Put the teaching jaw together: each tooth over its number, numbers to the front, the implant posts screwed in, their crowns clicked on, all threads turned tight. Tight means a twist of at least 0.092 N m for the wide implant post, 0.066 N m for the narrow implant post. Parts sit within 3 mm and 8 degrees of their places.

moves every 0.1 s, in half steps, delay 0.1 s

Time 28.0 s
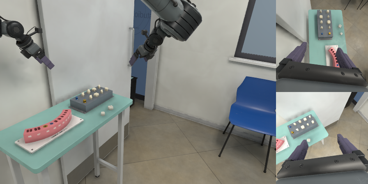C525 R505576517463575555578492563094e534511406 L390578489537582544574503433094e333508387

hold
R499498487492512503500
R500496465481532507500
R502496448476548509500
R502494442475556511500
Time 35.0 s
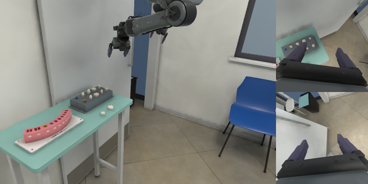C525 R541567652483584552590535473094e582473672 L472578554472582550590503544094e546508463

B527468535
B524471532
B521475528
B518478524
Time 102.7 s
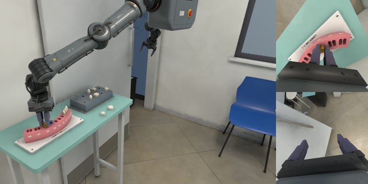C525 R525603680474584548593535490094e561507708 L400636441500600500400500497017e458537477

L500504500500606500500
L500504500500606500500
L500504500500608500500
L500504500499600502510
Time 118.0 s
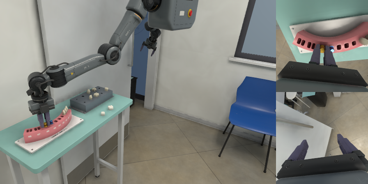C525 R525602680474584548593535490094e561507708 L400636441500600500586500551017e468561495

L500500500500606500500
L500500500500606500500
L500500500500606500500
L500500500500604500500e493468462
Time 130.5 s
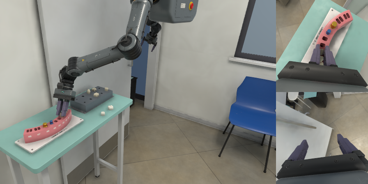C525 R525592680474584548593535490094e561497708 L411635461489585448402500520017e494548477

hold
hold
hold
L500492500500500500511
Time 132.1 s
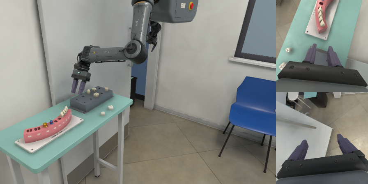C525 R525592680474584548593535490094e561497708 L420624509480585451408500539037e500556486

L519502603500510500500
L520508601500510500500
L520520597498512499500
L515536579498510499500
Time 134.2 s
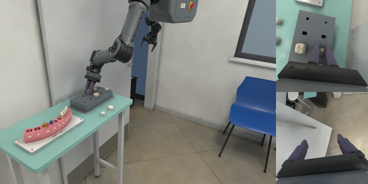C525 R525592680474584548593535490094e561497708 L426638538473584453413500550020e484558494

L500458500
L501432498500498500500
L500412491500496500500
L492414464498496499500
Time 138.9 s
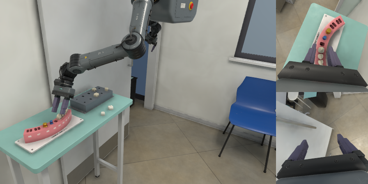C525 R525593680474584548593535490094e561497708 L410628458482584449405500533037e499546474

L543482590501506498500
L544496597500506500500
L545502599500506500500
L544500601501504498500
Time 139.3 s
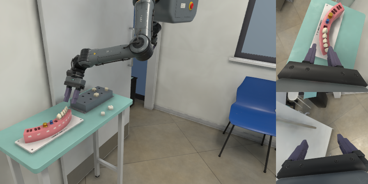C525 R525593680474584548593535490094e561497708 L419624478480584450407500537037e507548476

L544500601503504499500
L544502601503506499500
L546502598501506498500
L545500599500506500500
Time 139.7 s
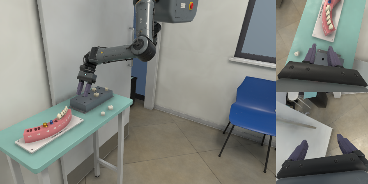C525 R525593680474584548593535490094e561497708 L430624500479585452409500541037e510549477

L545500599500506500500
L545502599501504498500
L544502601501504498500
L544502601502506501500
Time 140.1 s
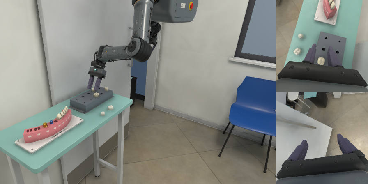C525 R525593680474584548593535490094e561497708 L440624522477585453410500544037e505551480

L543502599502506501500e465522533
L542508596501506498500e468528542
L543522594501504498500
L535538573501504498500
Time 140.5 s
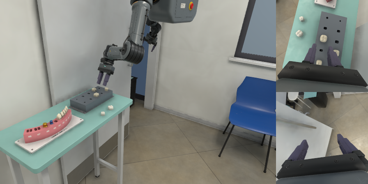C525 R525593680474584548593535490094e561497708 L449625544475585454412500548037e497557487

L519554541501504498500
L506554516
L501540503
L500524500
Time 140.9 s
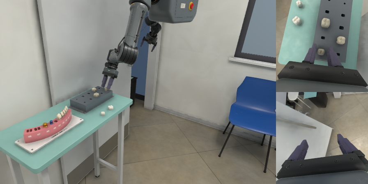C525 R525592680474584548593535490094e561497708 L453636552474585455413500550037e491560495

L500510500
L500502500
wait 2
L502500501
L502502501500500500463
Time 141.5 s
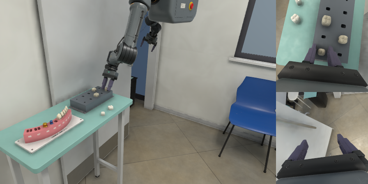C525 R525593680474584548593535490094e561497708 L453638552474586455413500550037e490560496

hold
L500500500
hold
hold
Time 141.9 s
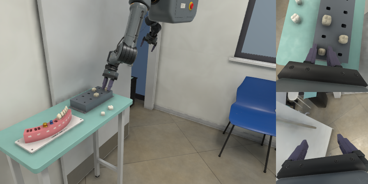C525 R525592680474584548593535490094e561497708 L454638552474586455413500550022e489560496

hold
L500496500
L500480500
L500462500
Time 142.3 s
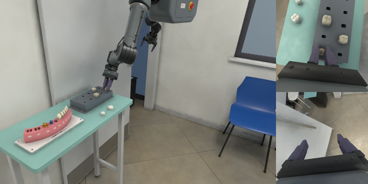C525 R525592680474584548593535490094e561497708 L454637552474586455413500550021e490560495

L499438497
L497420492e523490478
L487420470
L473430444499498502500
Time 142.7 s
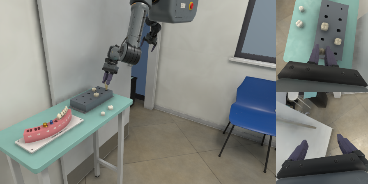C525 R525592680474584548593535490094e561497708 L453625551475586455413500550021e495559493

L466454421
L460478409
L457492406
L457496406500498500500
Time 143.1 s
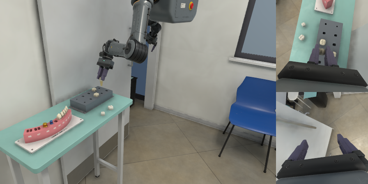C525 R525593680474584548593535490094e561497708 L446615536475586455413500549021e502553482

L457500406
L457500406499498502500
L455500405
L457500406
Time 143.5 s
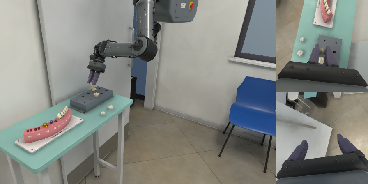C525 R525592680474584548593535490094e561497708 L437614515475586455412500548021e512549477

L459500407500498500500
L457500406
L456500408
L454500407499498502500
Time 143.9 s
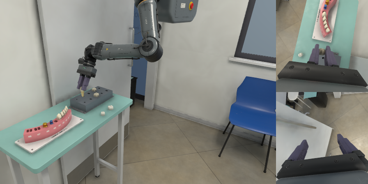C525 R525592680474584548593535490094e561497708 L427614494476586455412500547021e519551481

L457500406
L457498406
L457500406500498500500
L455500410
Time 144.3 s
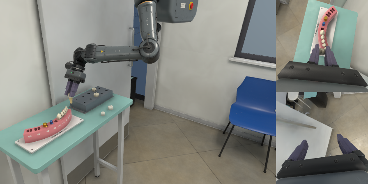C525 R525592680474584548593535490094e561497708 L417614473476586454411500546021e517553483

L459500416e462498492
L466504425e466494489
L476512447
L486516467497498501500
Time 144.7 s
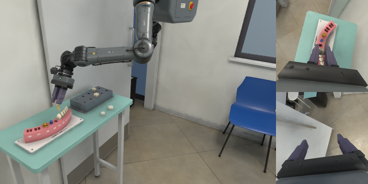C525 R525593680474584548593535490094e561497708 L408615454477586454411500545021e508553482

L496512485
L497504497500500500500
L499500502
hold
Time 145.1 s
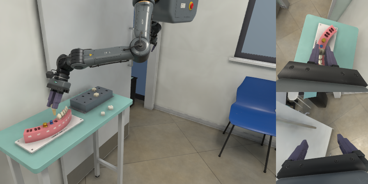C525 R525592680474584548593535490094e561497708 L406617450477585453411500545021e506552480

L502504501
L502522501
L500540500
L500542500
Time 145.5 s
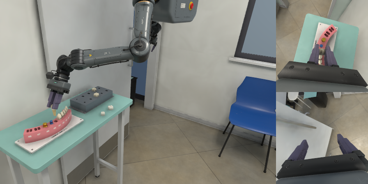C525 R525592680474584548593535490094e561497708 L406619450477585453411500545021e505551480

L500534500
L500532500
L502532501
L500532500
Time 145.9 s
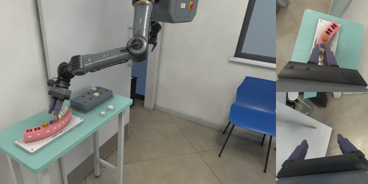C525 R525592680474584548593535490094e561497708 L406628450477585453411500545021e503550479

L499530502
L499524502
L500518500
hold
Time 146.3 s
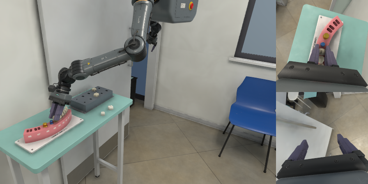C525 R525592680474584548593535490094e561497708 L406635450477585453411500545021e501550479

L500502500
hold
hold
L500502500500500500510
L500502500500500500509
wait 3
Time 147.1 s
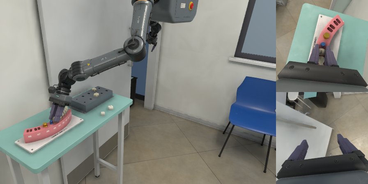C525 R525593680474584548593535490094e561497708 L406635450477585453411500545021e501550479

L500500500
L500486500500500500510
L500468500
L515456511500494500500e529508509
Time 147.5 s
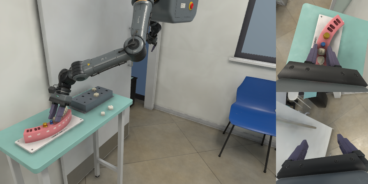C525 R525592680474584548593535490094e561497708 L406634450477585453411500545030e501550479

L538452533503486499500
L563464555503478499500
L576482565501476498500
L582496570501476498500
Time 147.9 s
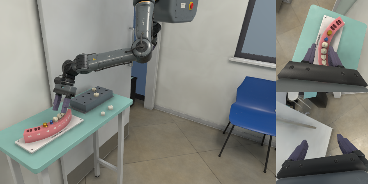C525 R525593680474584548593535490094e561497708 L416624458482586452406500534040e514554483

L583500573501474498500
L583502573501474498500
L583502573500474500500
L585502574498474499500
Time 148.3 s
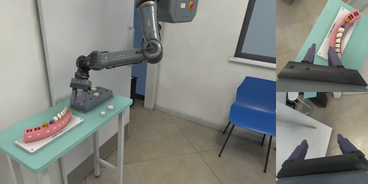C525 R525592681474584548593535490094e561497708 L434624474492586450401500516040e525553485

L585506574498474499500
L579520569498474499500
L569542560496474498500
L550560545496478498500
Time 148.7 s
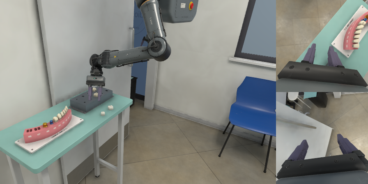C525 R525593680474584548593535490094e561497708 L450626488501586449400500498040e529550483

L526566525498484499500
L511560509500490500500
L504542502
L500524500
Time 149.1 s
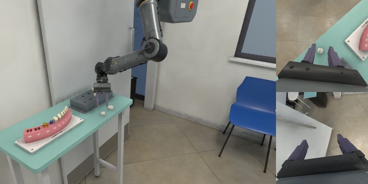C525 R525592680474584548593535490094e561497708 L458639494508585447401500486040e524552483

hold
L500502500
hold
hold
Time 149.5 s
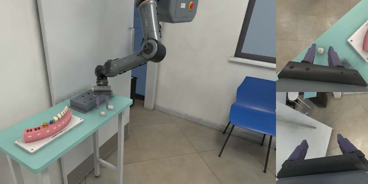C525 R525592680474584548593535490094e561497708 L458642494508585447401500485040e523552484

L500510500500502500500
L500522500500504500500
L500528500
L500530500
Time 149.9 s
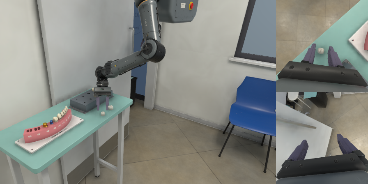C525 R525593680474584548593535490094e561497708 L458645494507585447401500487040e521552483

L500524500
L500516500
L500508500
hold
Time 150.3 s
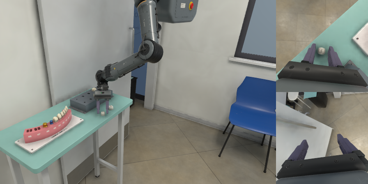C525 R525592680474584548593535490094e561497708 L458650494507585447401500487040e519554484

hold
L500500500500500500460
hold
hold
hold
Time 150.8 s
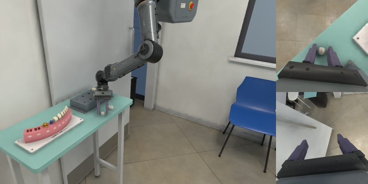C525 R525592680474584548593535490094e561497708 L458650494507585447401500487029e519554484

hold
hold
L500498500
L500482500
L500462500
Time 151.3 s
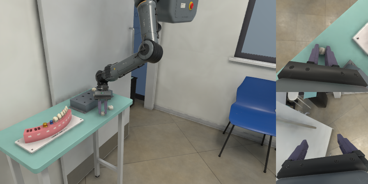C525 R525592680474584548593535490094e561497708 L458650494507585447401500487023e519554484

L500440500
L499422497500502500500
L488414488500510500500
L472416474503518499500
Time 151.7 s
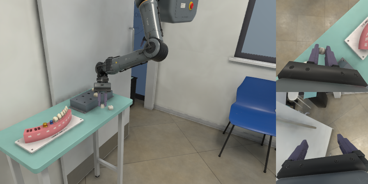C525 R525592680474584548593535490094e561497708 L457635494506585448401500489023e525551482

L450438455503522499500
L434464442503524499500
L423482432502524501500
L422494430499524502500
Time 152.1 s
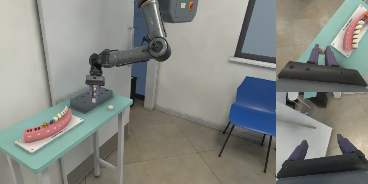C525 R525592680474584548593535490094e561497708 L446624483498586450400501506023e530550484

L422498430499526502500
L422498430500526500500
L423500432500524500500e459510499
L423500432499524502500e454502490
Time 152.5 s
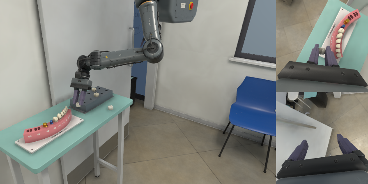C525 R525592680474584548593535490094e561497708 L428623468488586451403501525023e522553484

L424500430498524504500
L424500430498524504500
L430502437497522501500
L439506446497518501500
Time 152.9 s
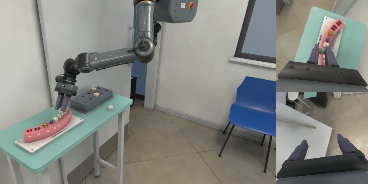C525 R525592680474584548593535490094e561497708 L412624453478586453409500541023e511552481

L456514461497514501500
L475520478499510502500
L491516491
hold
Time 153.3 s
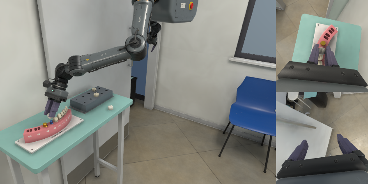C525 R525592680474584548593535490094e561497708 L403627445474585454413500550023e501549477

hold
hold
L500508500
L501518498
L502520501
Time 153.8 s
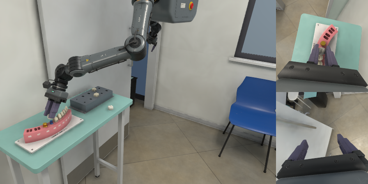C525 R525592680474584548593535490094e561497708 L403628445473585454413500550023e501548477

L502518501
L500518500
L500516500
L500510500
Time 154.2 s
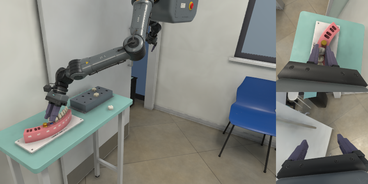C525 R525592680474584548593535490094e561497708 L403632445473585454413500550023e500548477

hold
hold
L500506500
L500510500
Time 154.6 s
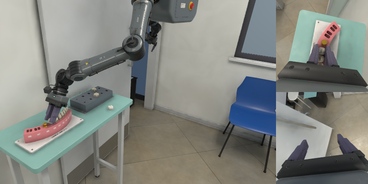C525 R525592680474584548593535490094e561497708 L403633445474585454413500550023e499549477

L500510500
L500512500
L500512500
hold
L500506500
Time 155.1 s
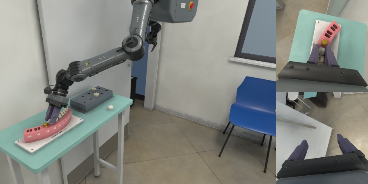C525 R525593680474584548593535490094e561497708 L404634445474585454413500550023e499549477

L500500500e503506503
L500496500
L500492500
hold
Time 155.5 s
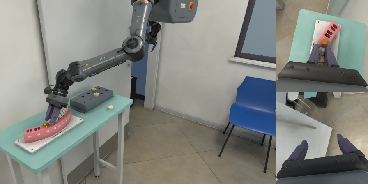C525 R525593680474584548593535490094e561497708 L404634445473585454413500550023e499549478

hold
L500494500
L500498500500500500510
L500498500500500500509
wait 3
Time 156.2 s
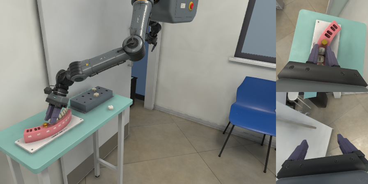C525 R525592680474584548593535490094e561497708 L403634445473585454413500550032e499549478

hold
L500498500500500500515
L500480500500502500500
L506460507501504498500
L526456529501508498500
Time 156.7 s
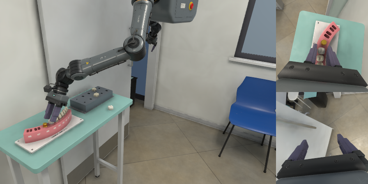C525 R525592680474584548593535490094e561497708 L404631445473585454414500551034e500549477

L548464555501512498500
L567482570501516498500e581494501
L571492576503516499500
L573500581503516499500
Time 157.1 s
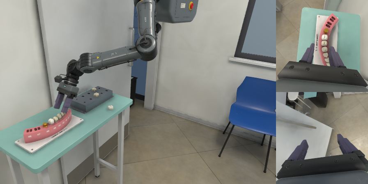C525 R525592680474584548593535490094e561497708 L415624458470585458419500559047e514548476

L573502581501518498500
L573502581501518498500
L571502580500518500500e542456475
L571502580500518500500e527450468
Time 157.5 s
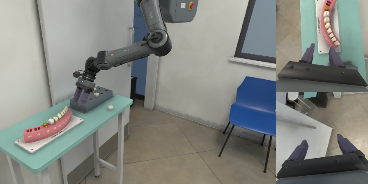C525 R525593680474584548593535490094e561497708 L431624476465586463428501569047e528540473

L571502580502518501500
L571500580502518501500
L573502581500516500500
L573504581500516500500e442482474
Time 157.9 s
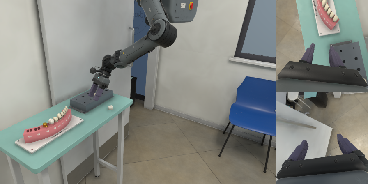C525 R525593680474584548593535490094e561497708 L449624496459586469439500579047e526527462

L571510576500516500500e447512496
L564532566499516502500e469542519
L552552559499516502500
L534564537497512501500
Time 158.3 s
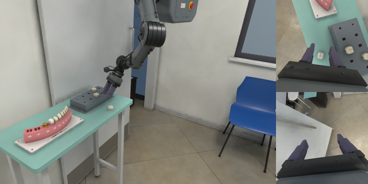C525 R525593680474584548593535490094e561497708 L462629509456586474449500586047e519530463

L512566517499508502500
L502552505500504500500
L502532501
L500514500
